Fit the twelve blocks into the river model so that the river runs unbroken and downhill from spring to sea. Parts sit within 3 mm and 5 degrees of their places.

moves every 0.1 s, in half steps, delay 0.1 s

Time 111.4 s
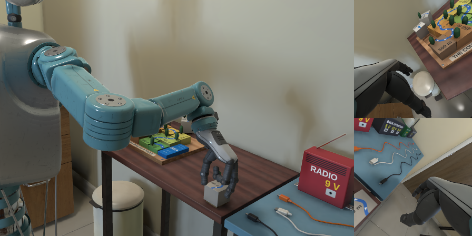C519 R531615450487598489567501426038t515510624i515584626m507544574e472565418 L432628593489598487437483425096t515512623i521394624m504394625e370624566

hold
R502500508501500498500
R504500522502500497500
R511500553506502492500
R515500582511504488500
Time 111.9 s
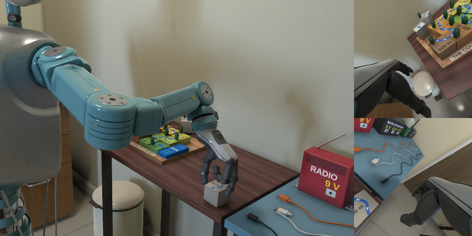C519 R532615453489599490567500426038t515510624i515584626m507544574e475564421 L432628593489598487437483425096t515512623i521394624m504394625e370624566

R516500595513504484500
R515500592513504487500
R512500565509502489500
R506500535506502494500
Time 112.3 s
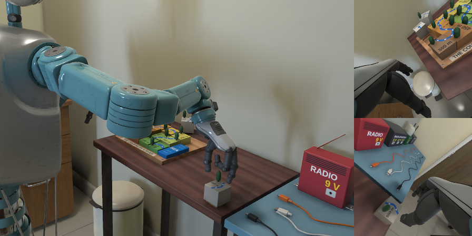C519 R536615472498600498565500424038t515510624i515584626m507544574e486560429 L432628593489598487437483425096t515512623i521394624m504394625e370624566

R501500513
hold
hold
hold
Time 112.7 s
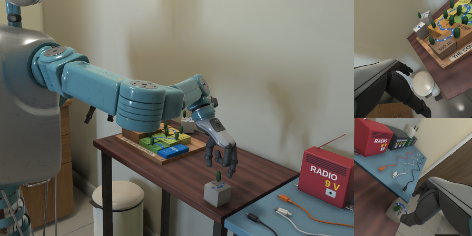C519 R536615475500600500564500424038t515510624i515584626m507544574e486560430 L432628593489598487437483425096t515512623i521394624m504394625e370624566

R499500490499498502500
R497500476498498503500
R491500448493498507500e468518472
R486500421488496511500e455524463
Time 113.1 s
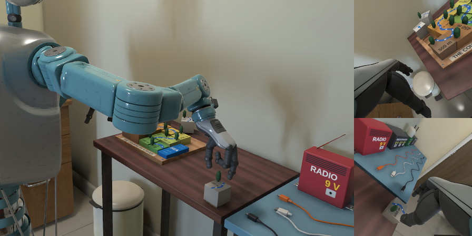C519 R535615469497600498565500424038t515510624i515584626m507544574e483561426 L432628593489598487437483425096t515512623i521394624m504394625e370624566

R483500407487496516500e449522461
R483500410488496514500
R488500435492498509500
R493500464494498506500
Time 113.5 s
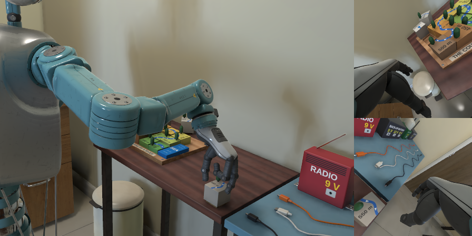C519 R532615451488599490567501426038t515510624i515584626m507544574e473565419 L432628592489598487437483425096t515512623i521394624m504394625e370623566

R497500486496500502500
hold
hold
hold
R503500509501500498500
